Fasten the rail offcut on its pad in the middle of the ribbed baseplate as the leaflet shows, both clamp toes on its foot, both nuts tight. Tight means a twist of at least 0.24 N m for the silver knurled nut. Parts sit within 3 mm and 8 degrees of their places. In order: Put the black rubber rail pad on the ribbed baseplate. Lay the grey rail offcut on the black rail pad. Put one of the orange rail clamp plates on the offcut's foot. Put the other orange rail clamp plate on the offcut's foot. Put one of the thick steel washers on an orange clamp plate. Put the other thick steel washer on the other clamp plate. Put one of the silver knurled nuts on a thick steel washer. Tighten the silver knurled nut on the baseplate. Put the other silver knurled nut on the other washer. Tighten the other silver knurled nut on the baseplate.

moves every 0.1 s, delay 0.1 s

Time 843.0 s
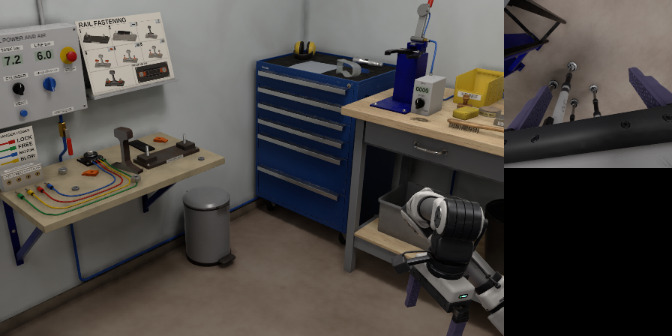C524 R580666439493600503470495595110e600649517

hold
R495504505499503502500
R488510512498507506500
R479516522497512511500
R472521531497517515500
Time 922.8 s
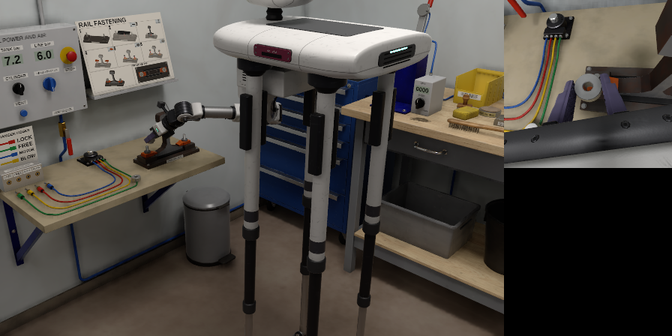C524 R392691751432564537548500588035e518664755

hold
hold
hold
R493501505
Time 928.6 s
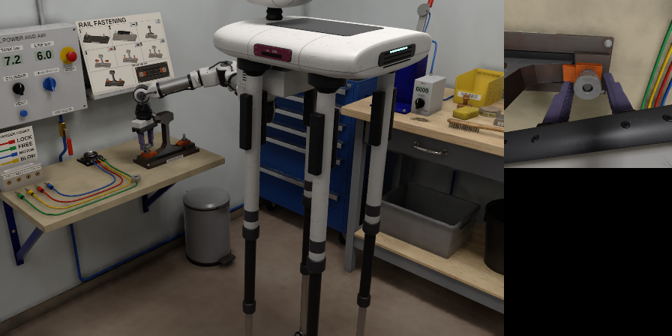C524 R387702756500600500455500411037e475624757

R500500500500489500500
R500500500500514500500
R500500500500540500500
R500500500500553500500
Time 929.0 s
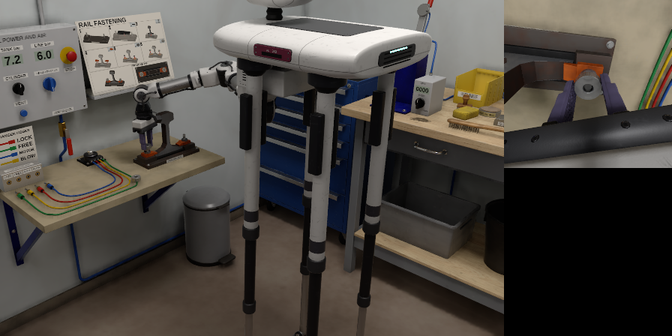C524 R387702756500600500450500413035e475624757

R500500500500556500500
R500500500501557500500
R500500500501557500500
R500500500501557500500
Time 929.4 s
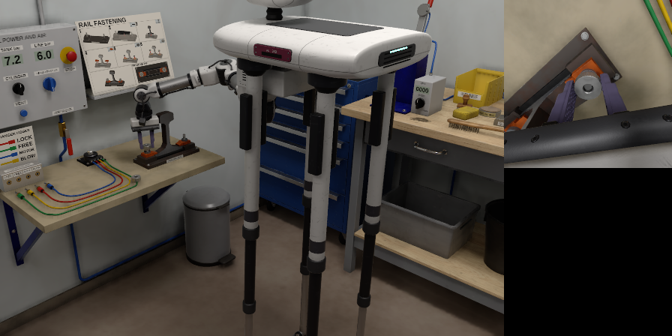C524 R387702756500600499405500468035e475622757

R500500500501557500500
R500500500500557500500
R501500500500556500500
R501501500501556500500
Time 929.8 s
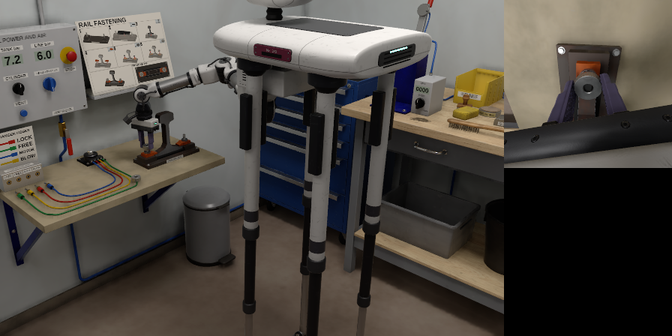C524 R386702756499600500418500558035e474620756

R501501500500557499500e496490497
R501501500500557499500
R501501500501557499500
R501501500500557499500
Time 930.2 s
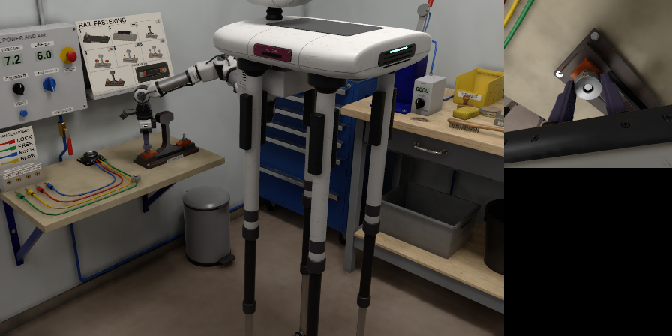C524 R386702756499600500488500599035e473616755

R502501499500556499500
R502501499501556499500
R502501499500557499500
R502501499500557499500
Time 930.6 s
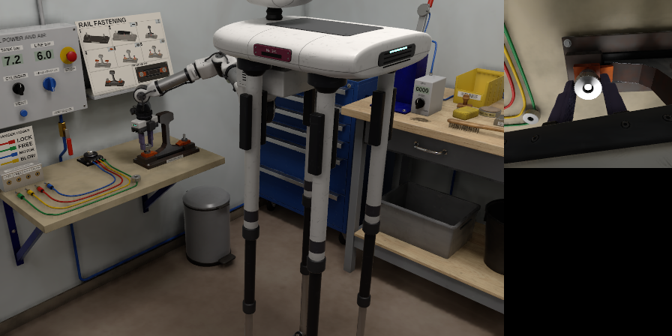C524 R386702756499600500565501576035e472612754

R502501499500554499510
R502501499500539499509
R502501499500523499500
R502501499500510499500
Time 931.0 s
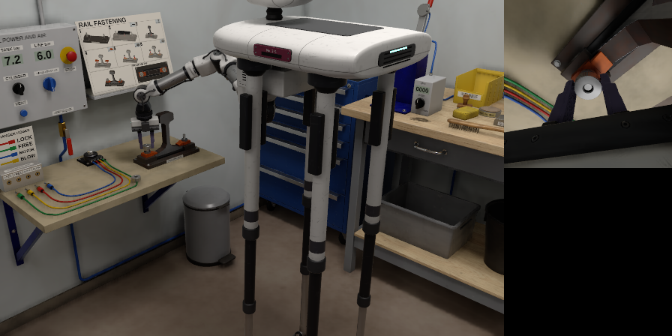C524 R386702756499600500597501523035e470609752

hold
hold
hold
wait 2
R499500500500477500500
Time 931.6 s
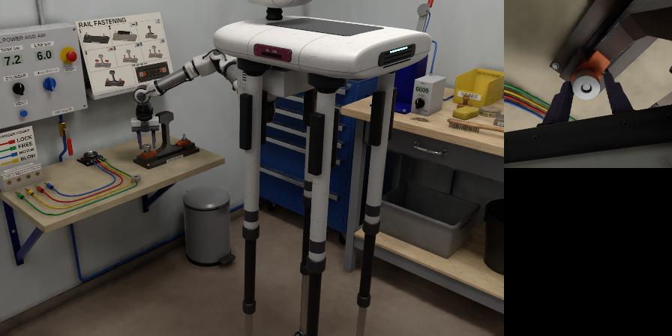C524 R387702756500600500599500514044e470608752

R499500500500454500500
R500500500499444500500
R500500500499443500500
R500500500500443500500
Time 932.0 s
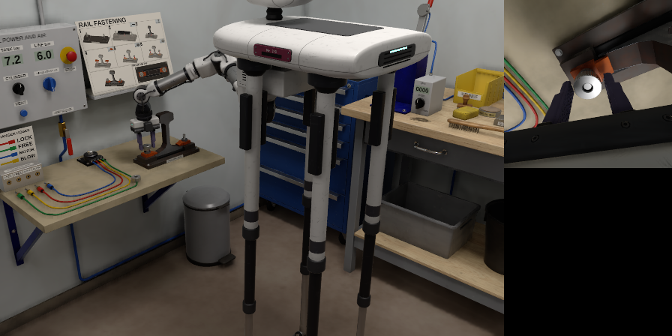C524 R387702756500600500578500563044e471611753

R500500500500444500500
R500500500500444500500
R500500500499443500500
R500500500499443500500
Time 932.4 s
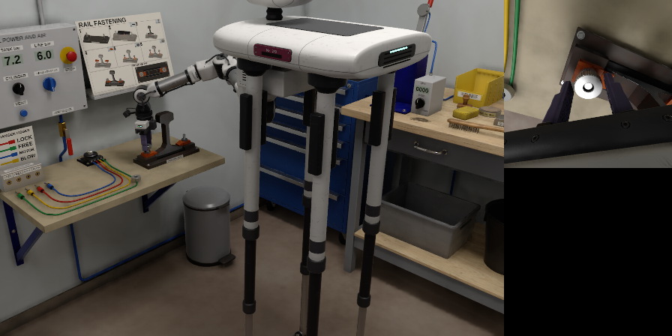C524 R387702756500600500516500599044e473615755

R500500500499444500500
R500500500500444501500
R499500500500443501500
R500500500500443500500
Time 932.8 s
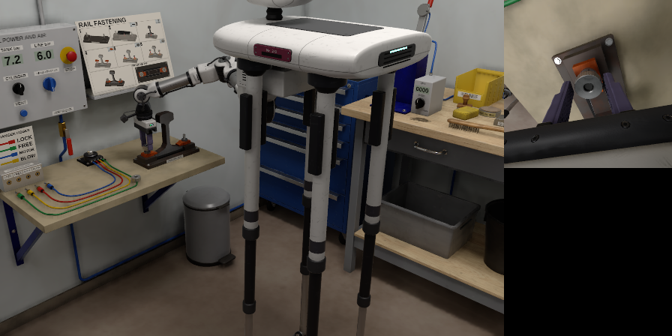C524 R387702756500600500430500571044e474619756

R500500500500444500500
R500500500500444500500
R500500500500443500500
R500500500500443500500
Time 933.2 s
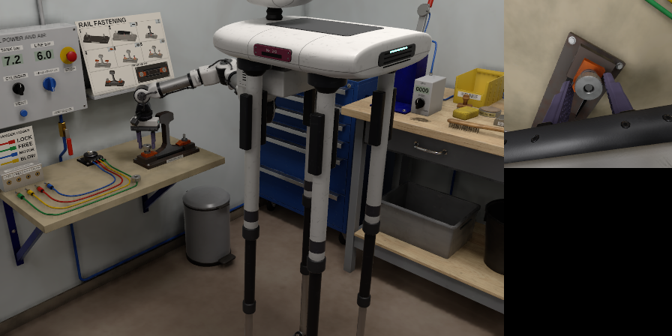C524 R387702756500600500400500496044e475622757

R500500500500444499500
R500500500500444499500
R499500500499446500478
R500500500499460500500
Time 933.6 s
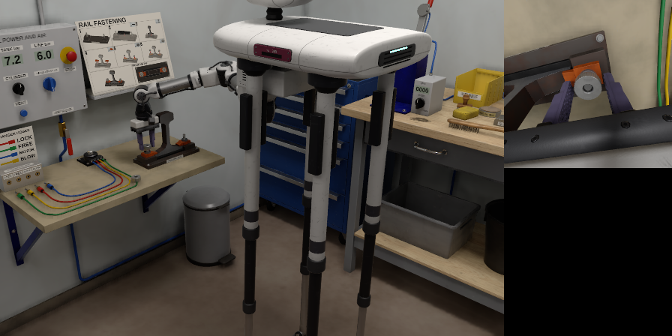C524 R387702756500600500428500431044e475624757

R500500500500481500500
R500500500501514500500
R500500500500541500500
R500500500500554500500
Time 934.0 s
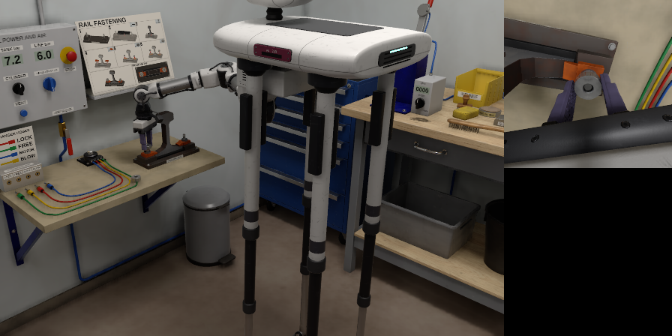C524 R387702756500600500458500409035e475625757

R500500500501557500500
R500500500501557500500
R500500500500556500500e497490498
R500500500500556500500
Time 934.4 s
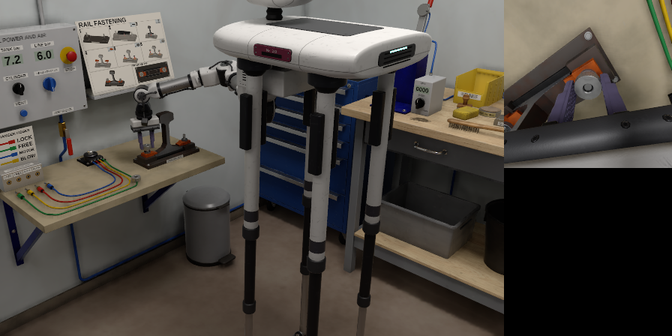C524 R387702756500600500405500468035e475623757

R500500500501557499500
R500500500500557499500
R501500500500557500500
R501501500500557500500
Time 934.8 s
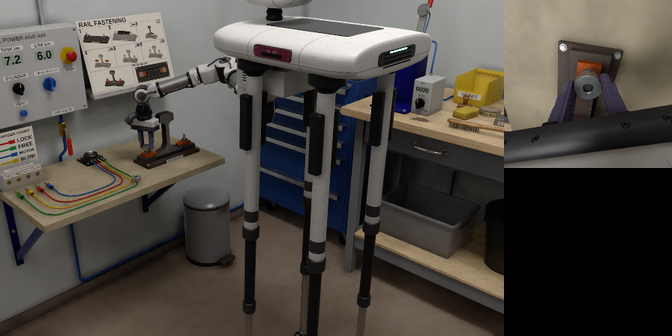C524 R386702756500600500408500539035e474619756

R501501500500556499500
R501501500500556499500
R501501500500557499500
R501501500500557499500
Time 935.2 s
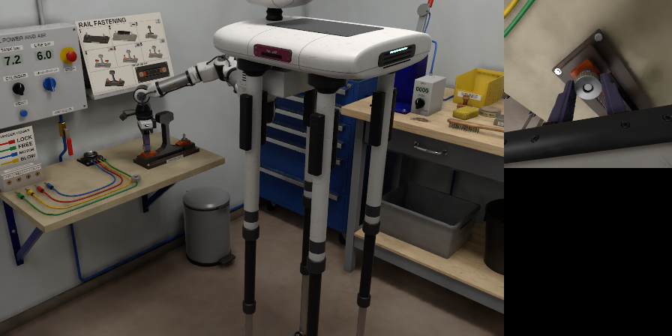C524 R386702756499600500477500597035e473616755

R501501499500557499500
R502501499500557499500
R502501499500557499500
R502501499500556499500
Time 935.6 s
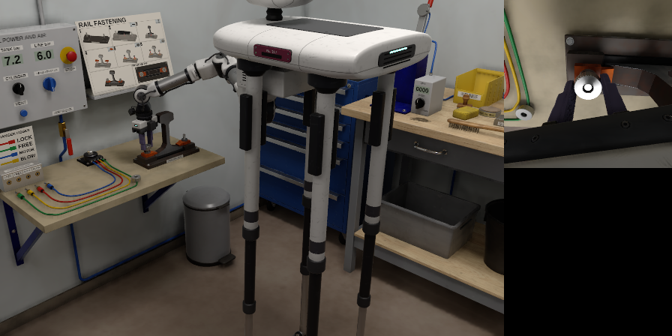C524 R386702756499600500557501582035e472613754

R502501499500553499510
R502501499500539499509
R501501499500523499500
R501501499500510499500
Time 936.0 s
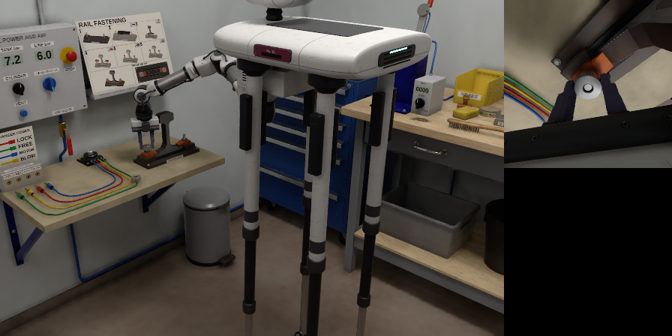C524 R386702756499600500597501523035e470609753

hold
hold
R500500500500500500500
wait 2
R500500500500477500500
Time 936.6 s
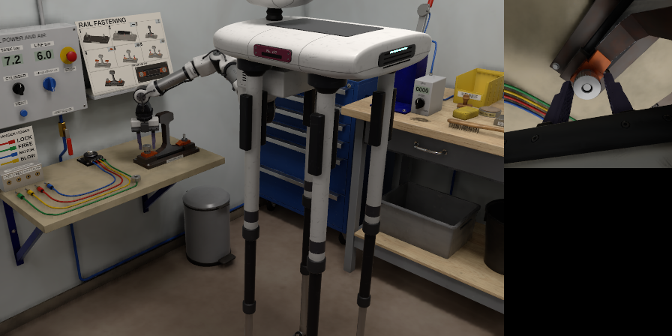C524 R387702756500600500599500514044e470609752

R500500500500454500500
R500500500499444500500
R500499500499443500500
R500500500500443500500
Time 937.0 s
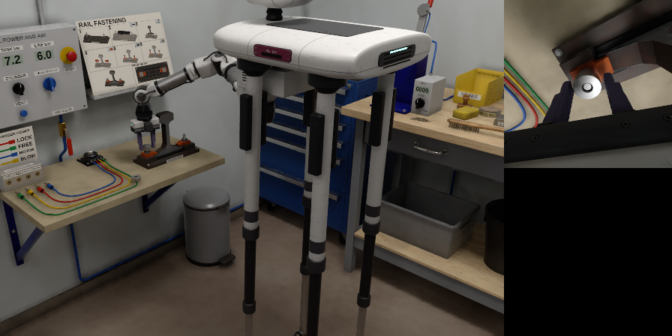C524 R387702756500600500584500554044e471612754

R500500500500443500500
R500500500500444500500
R500500500500444500500
R500500500500443500500
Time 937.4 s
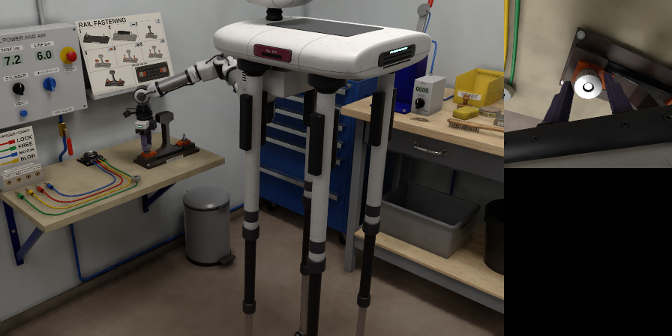C524 R387702756500600500506500600044e473616755

R499500500499443500500
R500500500499444500500
R500500500499444500500
R500500500500443500500
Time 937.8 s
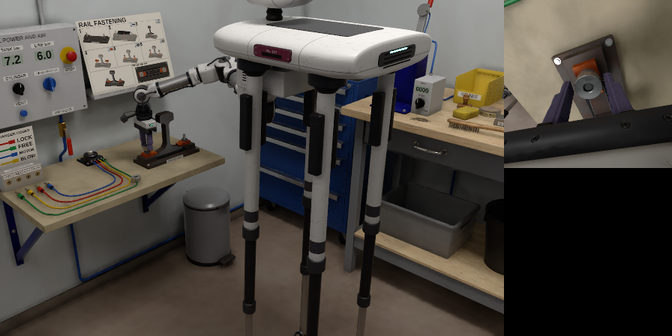C524 R387702756500600500430500571044e474619756

R499500500500443500500
R500500500500444500500
R500500500500444500500
R500500500500443500500
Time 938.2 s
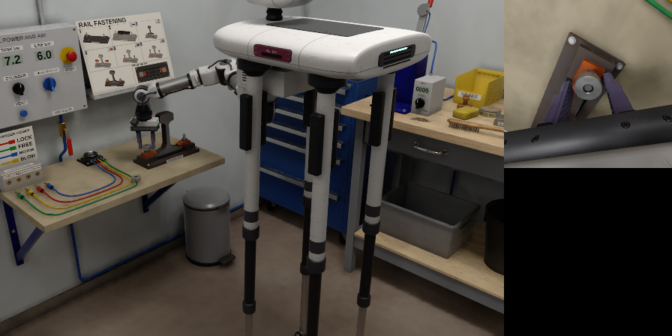C524 R387702756500600500400500496044e474622757

R500500500499443500500
R500500500499444500500
R500500500500447500478
R500500500500461500500
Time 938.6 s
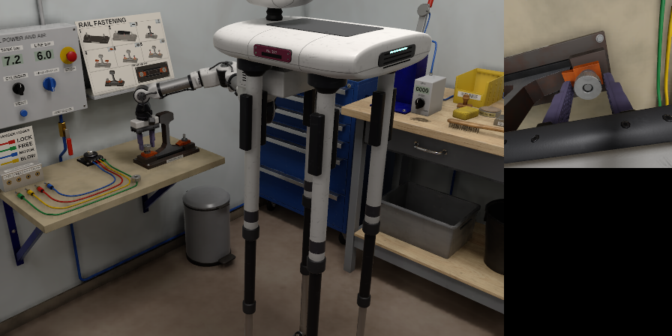C524 R387702756500600499428500430044e475625757

R500500500500481500500
R500500500500513500500
R500500500500541500500
R500500500500554500500
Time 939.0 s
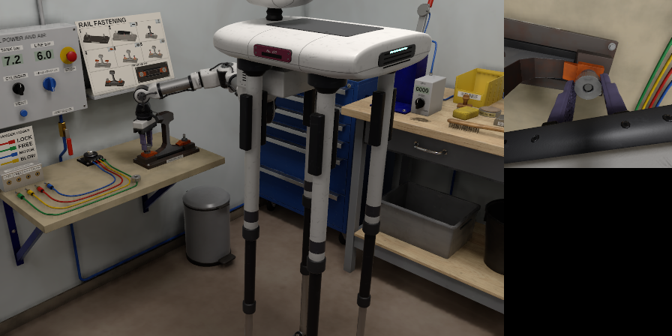C524 R387702756500600500458500409035e475625757

R500501500500556500500
R500501500501557500500
R500501500501557500500e496490498
R500501500500557500500
